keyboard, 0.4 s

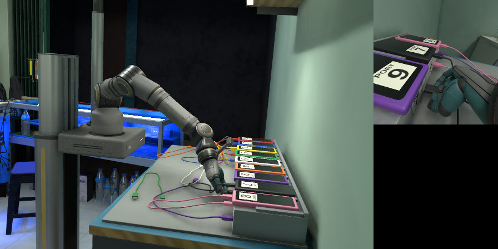R 143 373 982, 56 82 -15, -32 4 -95, 4, tips 11 27 90, 15 50 93, 5 38 53. Base. Camera 1250, 1 17 99, 100 -6 0

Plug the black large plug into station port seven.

> a1 i1 x4 thumb -1 -2 2 index -1 1 2
